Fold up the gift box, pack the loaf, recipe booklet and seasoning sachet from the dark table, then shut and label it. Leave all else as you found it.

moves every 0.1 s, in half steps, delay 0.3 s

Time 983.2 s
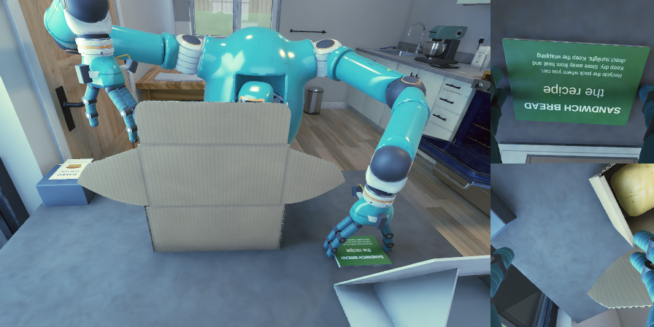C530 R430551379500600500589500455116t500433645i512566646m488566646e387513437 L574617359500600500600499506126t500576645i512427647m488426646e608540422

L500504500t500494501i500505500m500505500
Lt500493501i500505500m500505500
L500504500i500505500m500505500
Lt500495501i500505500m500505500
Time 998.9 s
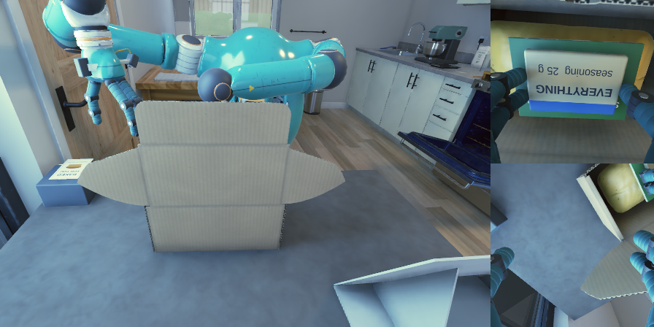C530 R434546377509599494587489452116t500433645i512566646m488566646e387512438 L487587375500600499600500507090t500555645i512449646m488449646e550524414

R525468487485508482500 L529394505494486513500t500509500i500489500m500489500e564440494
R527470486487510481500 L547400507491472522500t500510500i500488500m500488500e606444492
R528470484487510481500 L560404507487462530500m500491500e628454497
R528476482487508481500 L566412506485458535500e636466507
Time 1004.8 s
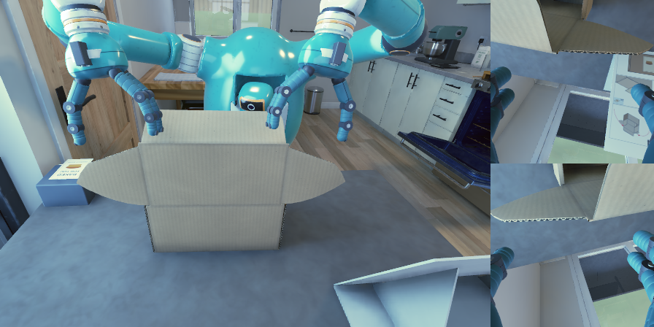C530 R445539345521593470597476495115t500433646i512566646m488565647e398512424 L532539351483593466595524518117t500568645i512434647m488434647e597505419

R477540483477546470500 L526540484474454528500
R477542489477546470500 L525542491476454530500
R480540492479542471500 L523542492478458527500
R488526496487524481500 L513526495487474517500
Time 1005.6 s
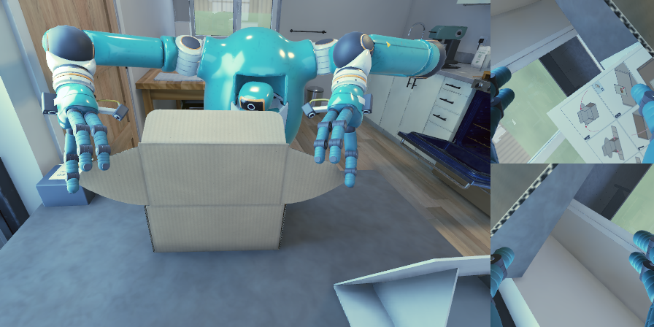C530 R436552334525569432564436458115t500433646i512566646m488565647e385520439 L543552341484568429558565549117t500568645i512434647m488434647e614518425

hold
L502500499
hold
L502502499
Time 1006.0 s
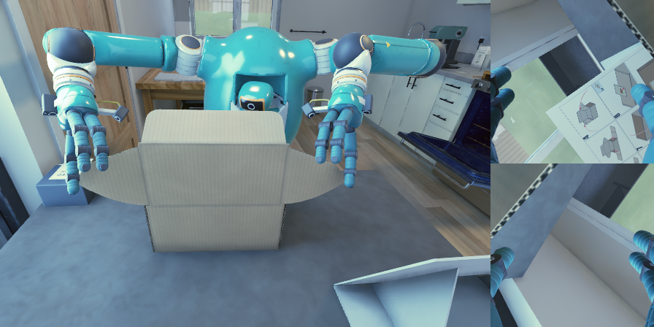C530 R436552334524569432564436458115t500433646i512566646m488565647e385520438 L543552341484568429558565549117t500568645i512434647m488434647e614517425

hold
hold
hold
R492506532 L502506531
R487512566 L503510563
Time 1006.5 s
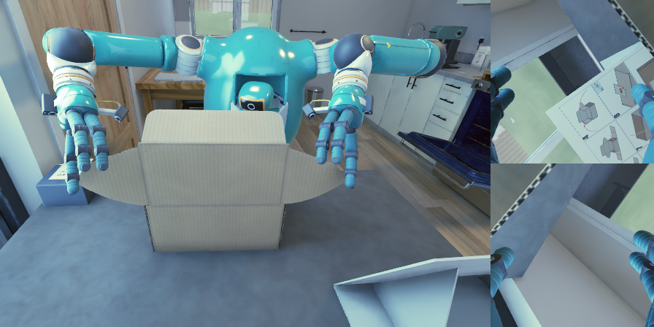C530 R436552334524569432564436458115t500433646i512566646m488565647e385520438 L543552341484568429558565549117t500568645i512434647m488434647e614517425

R493508581504502499500 L498508577503500501500
R502502578507502495500 L492504575505500502500
R514502569508502497500 L479502567507498502500
R528500560509502497500 L467500556510498503500e489484493
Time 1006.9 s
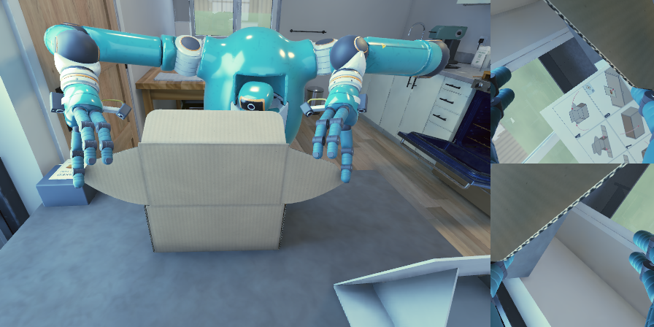C530 R434554345524569432564436457115t500433646i512566646m488565647e380516448 L543553352484569429558565550117t500568645i512434647m488434647e619518428

R546494535519502493500e504496488 L448494533518498509500
R561490510526504491500e519508447 L435490508527496512500t500499500
R570488499530506489500e529520426 L430486493530494513500
R571490496532506489500e535520424 L429490491531494515500
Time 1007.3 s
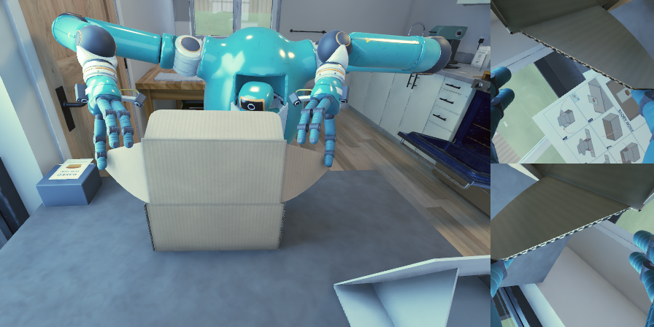C530 R440553358525574437561438451116t500433646i512566646m488565647e379512453 L536553364482573434555563555117t500568645i512434647m488434647e617515427

R570488499530506489500 L430488493529494515500
R565492505528506490500 L434492498526494514500t500499501
R544508523523500500500 L455512518522502503500
R520520539516490509500t500501500 L477530538515510495500
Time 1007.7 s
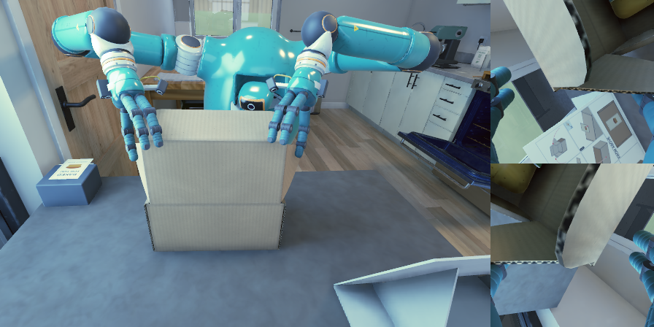C530 R455551358530584455554446435116t500432645i512566646m488565647e387516437 L521551362477584451546554571117t500568645i512434647m488434647e602513419

R507526544503484503500 L490534544503516497500
R502530542496482495500 L495532540494518502500t500499500
R501530538493480492500 L496530536492518507500
R501532534493480492500 L495534534492520507500
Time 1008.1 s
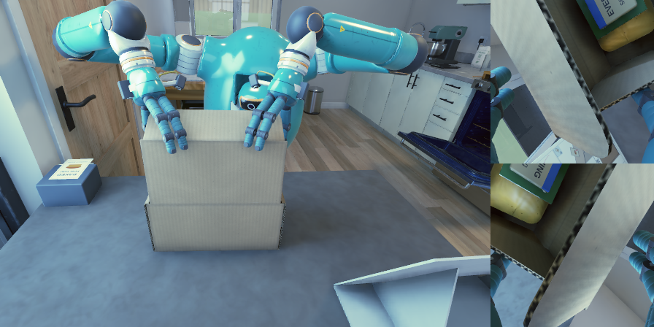C530 R462555365530589466559455433116t500433645i512566646m488565647e389517434 L514556369474589462550546573117t500567646i512434647m488434647e598516417

R500534530493482492500i500499501 L497536529494518506500
R500534525495486493500 L500526525496512506500
R502522516499492496500i500497502 L515482518503500501500i500501500
L529432511509488497500i500502501
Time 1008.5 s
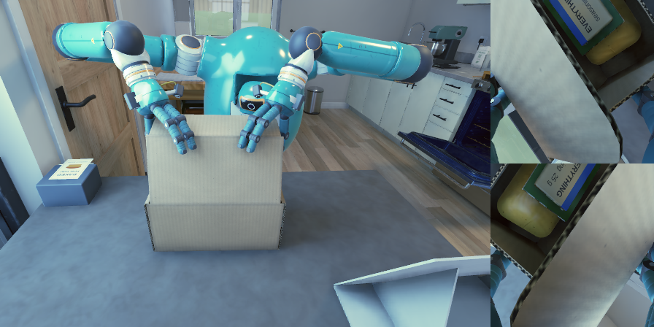C530 R462562372540585466565448445117t500433645i512568646m488565647e383518442 L513563376465585461558552563117t500567646i512433646m488434647e604522419

Ri500494502 L527408499518472491500i500501500
Ri500493502 L516408492528460488500
Ri500493502 L500412489532456489500t500501500e433424490
Ri500493502 L485422488532456489500
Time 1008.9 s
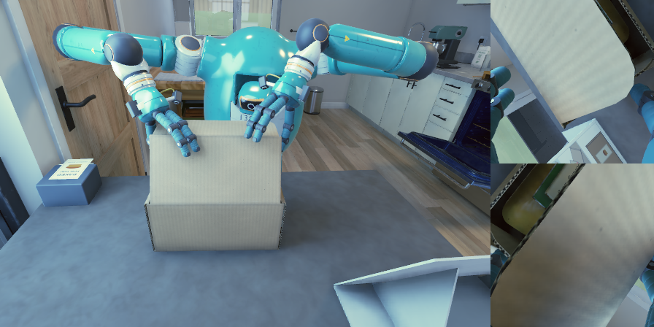C530 R462564374543584467565446447118t500432645i512570646m488565647e382518444 L517552378470588464552547571116t500567646i512434647m488434647e605515421

Ri500492502 L457458486530456487500
L428496483530456487500
Ri500492502 L417514481528458488500
Ri500491502 L421518481526460489500
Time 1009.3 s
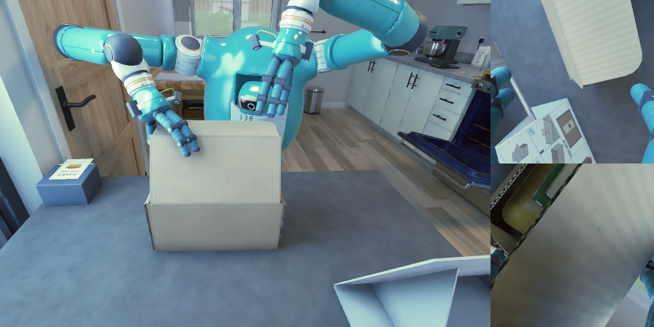C530 R462564374543584467565446447118t500432645i512569646m488565647e382518444 L514537376487597479527524593117t500568646i512434646m488434647e587501418

L431520484520470491500
Rt500502501i500491502 L435522485511480494500
Ri500491502 L439522483506486498500
Ri500491502 L457516487504492499500
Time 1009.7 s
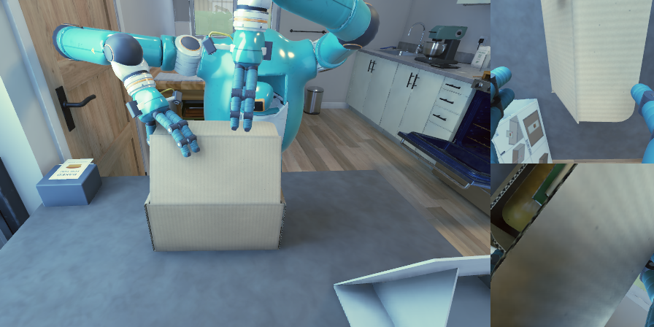C530 R462564374543584467565446447117t500432645i512568646m488565647e382518444 L498541372499600497501503600117t500568646i512434646m488434647e557501417

Ri500491502 L483506493
Ri500490502
hold
L500500500
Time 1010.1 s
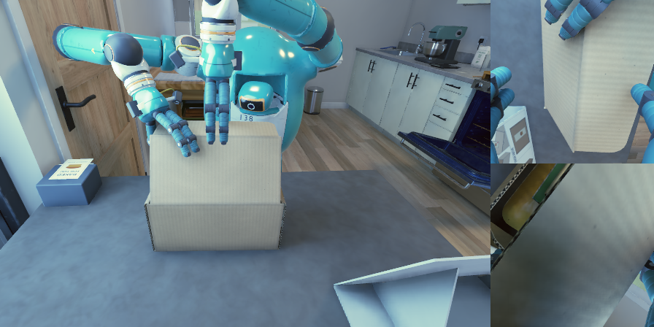C530 R462564374543584467565446447116t500433646i512567646m488565647e382518444 L489544370501600501494499600117t500568646i512434646m488434647e540503421

hold
Rt500501500i500496501m500494500 L499508503t500493500i500507500m500507500
Rt500500499i500498501m500489500 L496528508t500488500i500513500m500512500
R486492496i500499501m500489500 L496544512t500489500i500512500m500512500
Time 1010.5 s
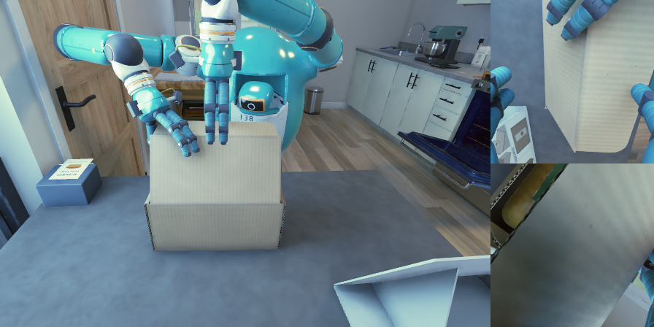C530 R462564374543584467565446447116t500433646i512566646m488565647e382518444 L489544370500600500494500600117t500568646i512434646m488434647e540503421

R454466489m500489500 L498552513t500492500i500512500m500512500
R425450480498502501500t500500501i500499501m500489500 L500552511t500495500i500506500m500505500e526520484
R409462477493512498500t500500501i500501500m500489500 L499550504t500496500i500506500m500505500
R403482477488520496500m500489500 L499550498t500494500m500504500
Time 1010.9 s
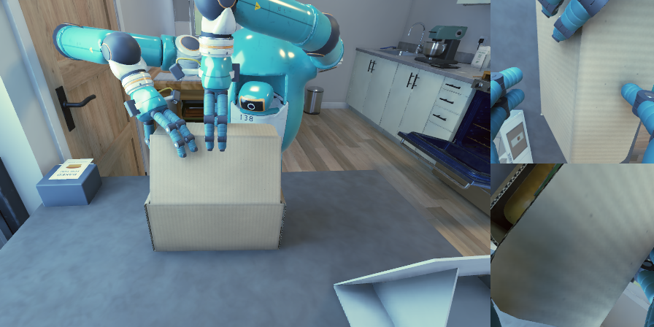C530 R458561373542584467566446447110t500432645i512566647m488554647e381516446 L488552372500600500494500600092t500556646i512448646m488447647e545508418

R400500476485528493500m500488500 L498548494t500503500m500502500
R407520490485530493500m500488500 L498550501t500500501i500504500m500504500
R429548527487528494500i500501500m500488500 L500554511
R449564558492526494500m500488500 L501550521493500498500t500492500i500507500m500507500
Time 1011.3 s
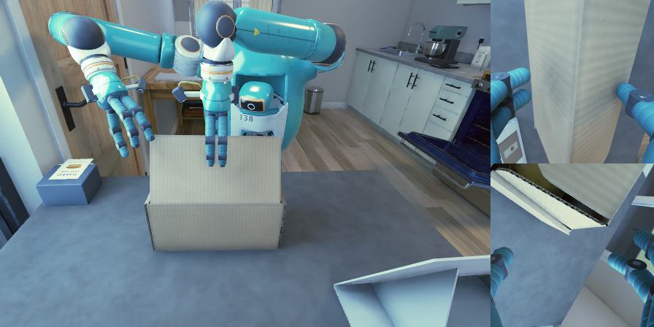C530 R437556368540580455556440443104t500432646i512567647m488540647e378510459 L488563373500600500494500600083t500553646i512453646m488452646e548512416

R461562571494522494500t500512501i500495501m500496499 L499538534478500497500t500491500i500508500m500508500
R466556571494518494500t500507500i500499500m500498500e514456559 L500532542468500499500
R463556577491518493500t500513500i500492500m500496500 L501528540485500501500
R457556583490520489500t500513499i500490499 L499526528511500500500i500511500
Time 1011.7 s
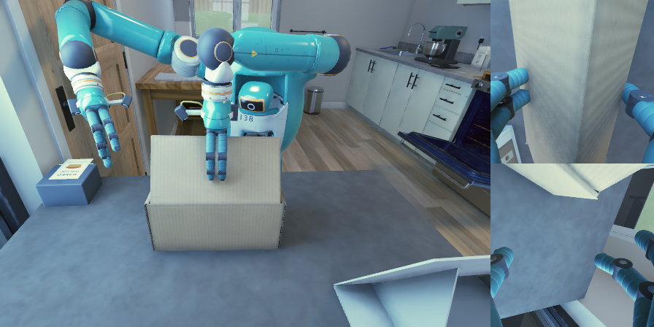C530 R424568377533575442542433438095t500435646i512567647m488528647e379497476 L488571376501600491494509599087t500554646i512451646m488450646e554516414

R450558592488522489500t500513499i500490499 L498528520530500500500
R446554593487524492500t500511499i500490499e515484548 L498528513536500500500t500496500
R443550597487526494500t500509500i500489500e511488538 L500520506534502501500i500507501m500506501e477522502
R443546597487528494500t500508500i500488500e508492523 L499520504530502502500e475520502
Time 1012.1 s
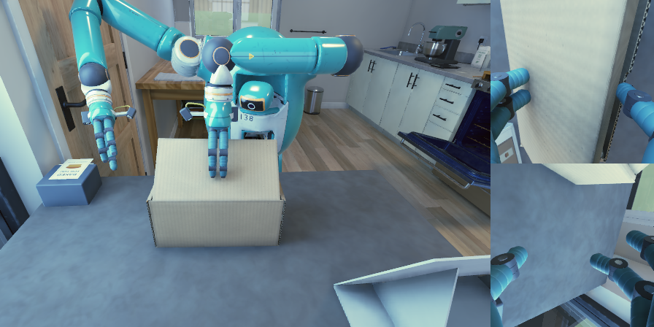C530 R414581395529568432528426439072t500451646i512556647m488524647e382490487 L487576382501599490494510599081t500551646i512454646m488453646e557518413

R436538595487530494500t500511500i500488500e504494511 L498518501522500501500t500496500i500505501m500505501
R433534587488528496500t500512500i500488500e498502501 L499522503t500496500
R426528579487528498500t500512500i500488500e494512494 L499514503t500496500i500497500m500500501
R419524571485528499500t500505500i500488500 L499508503
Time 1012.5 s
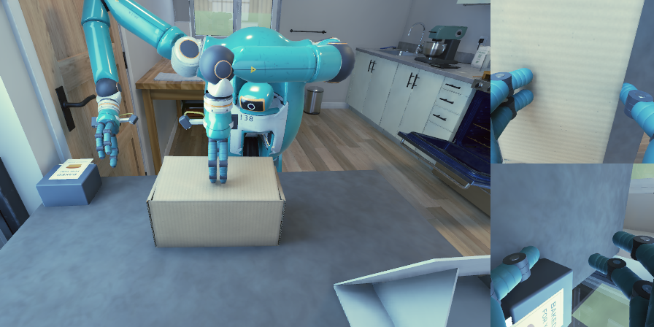C530 R401590416517559421512419442055t500462645i512543647m488524647e384488493 L487579383500600508494492600079t500551646i512457646m488454646e553521414

R423516557485524499500t500505500i500488500
R457508528t500507498i500496499m500495498
R489502504t500516495i500492497m500489496
Rt500501500i500499500m500499500 Lm500501500
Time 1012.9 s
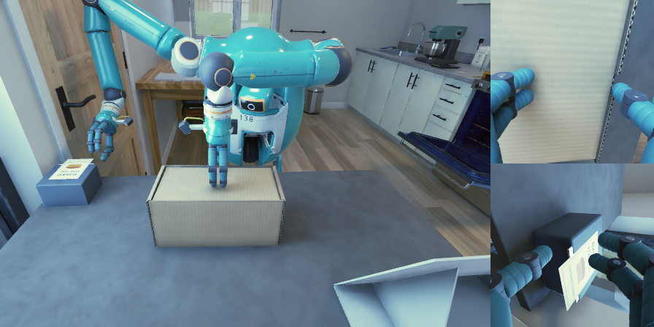C530 R384595432502550413500413450038t500472646i512529647m488524647e381492490 L487580383500600509494491599077t500548646i512455646m488453647e553522414

R500500500t500505499i500493499m500497500 L500500500500500500500
Rt500510497i500488498m500494498
Rt500517494i500485496m500489496
Rt500513495i500488497
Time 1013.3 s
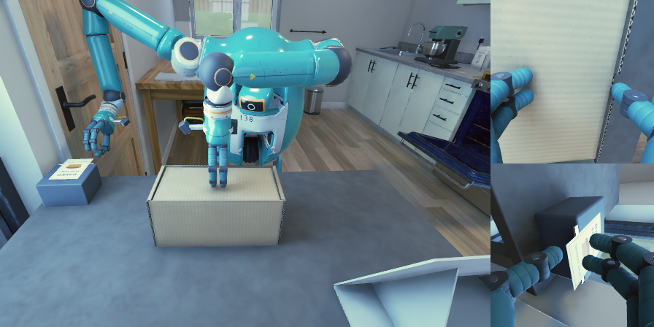C530 R382595432501549413499413451025t500480644i512524646m488519645e381493490 L487580383500600509494491599077t500547646i512454646m488453646e553522414

Rt500506498 L500500500
R498500501t500482506i500512504m500513504
R477502514494506502500t500480507m500515505 L498502501503500501500
R453502529488514502500i500513504e488520477 L498506501503502501500
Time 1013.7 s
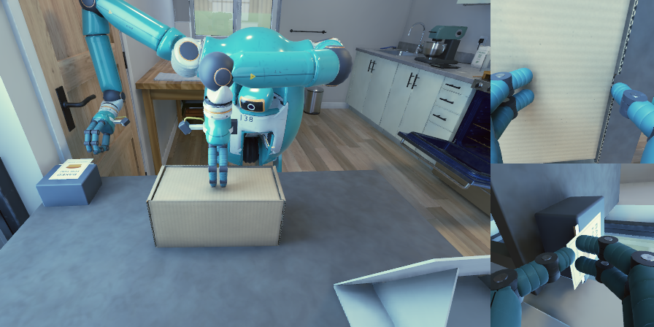C530 R382595432501549413499413451000t500495638i512509642m488508642e381492490 L488580383500600509494491599076t500547646i512454646m488454647e553522414

R460502525492512501500e489518474 L499506503503502501500
R482502509e495508487
Re499502498
Rm500501500 Lm500500501
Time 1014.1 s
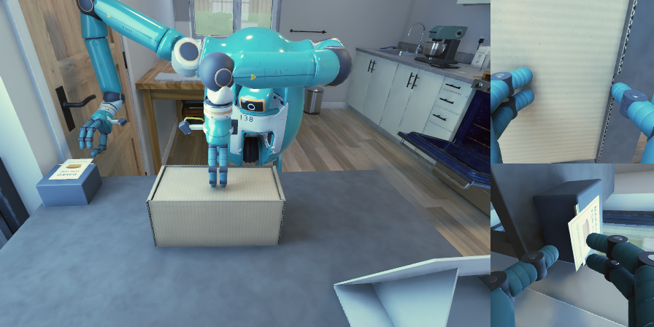C530 R375595436495544410497410456029t500476645i512523647m488523646e379495486 L487580383500600510495490599077t500547646i512454646m488454646e553522414

Rt500502500i500497500m500498500 L500504500
R497506473500502500500t500505500i500495500m500495500 L500486500
R494514441500504500500i500494500 L500464500503502501500
R495514438500504500500t500505500i500494500m500495500 L508464493500520500500
R498508458t500505500i500494500m500495500 L518482485500544500500
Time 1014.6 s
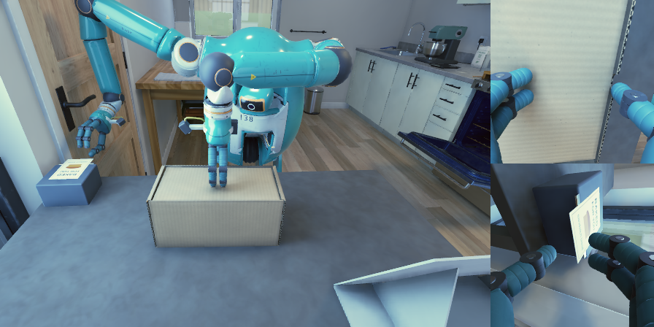C530 R375596436494544410497410456029t500476645i512523647m488523647e379496486 L487580383500600510495490599077t500547646i512454646m488453647e553522414

R500502481t500505500i500494500m500495500 L523496481499558498500
Rt500505500i500494500m500495500 L523498481497562499500
R500500500t500505500i500494500m500495500 L522498484498562501500
Rt500505500i500494500m500495500 L523498481498560501500e510492499
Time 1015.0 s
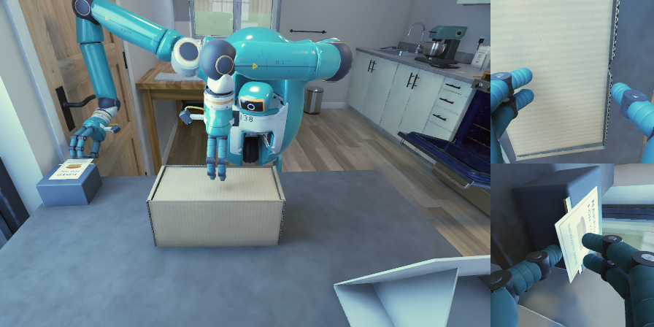C530 R374598425492544410496410456016t500483645i512516647m488516647e378498484 L490574381502599510517490598077t500547646i512454646m488453647e552520414

Rt500505500i500494500m500495500 L523498481497560499500
Rt500505500i500494500m500495500 L523498481497560499500
Rt500505500m500495500 L523498481497560499500
Rt500501500i500498499m500499500 L524498483497558499500
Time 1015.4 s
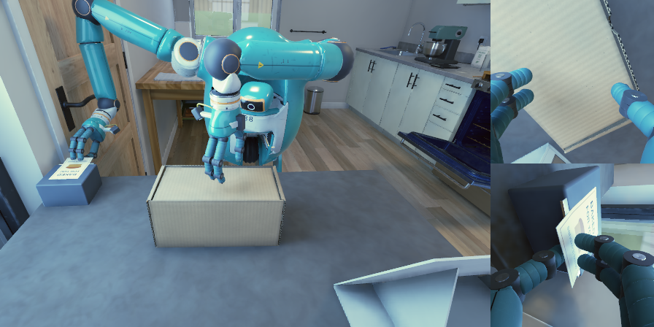C530 R374598425492544410496410456004t500489645i512509647m488511647e378498484 L495574377507600507559490581077t500547646i512454646m488453647e554518414

Rt500503498i500496497m500497498 L515498488498540501500
hold
Rt500505498i500494498m500496498 L500502500
Ri500495499m500496499 L501502502500500500500
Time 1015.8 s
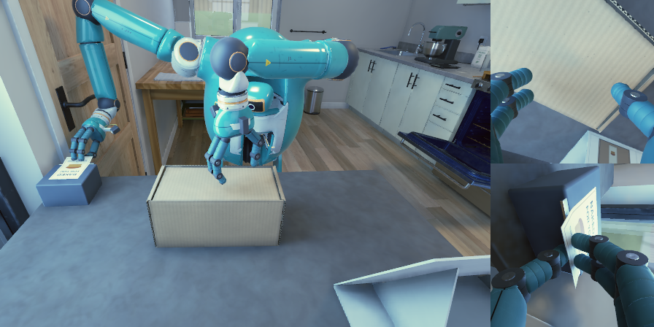C530 R374598425492544410496410456000t500491646i512507648m488508647e378498484 L500573373510600502587490549077t500547646i512454646m488453647e557518413

hold
L500500500
hold
R498502501t500505498
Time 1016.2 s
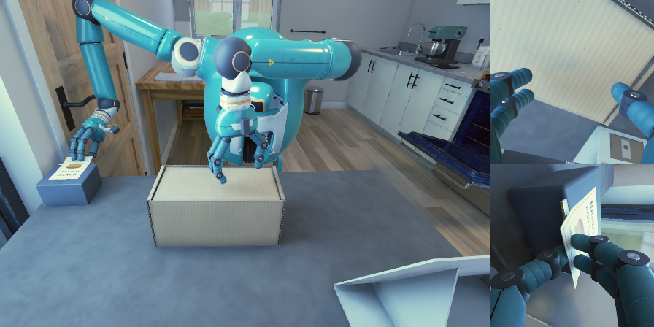C530 R374598424492544410496410456000t500491646i512506647m488508647e378498484 L501573373509600502588491546077t500547646i512454646m488453647e558518413

L498500501
hold
R498502501
hold
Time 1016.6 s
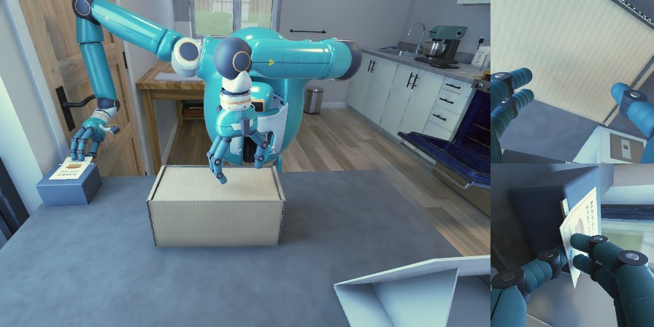C530 R374598425492544410496410456000t500491646i512506647m488507647e378498484 L501573373509600502588491546077t500547646i512454646m488453647e557518413

hold
R499494503 L508498493499526498500
R499484503 L518498485497552499500e515492499
R499472504507500502500 L525496481498560501500e525490498
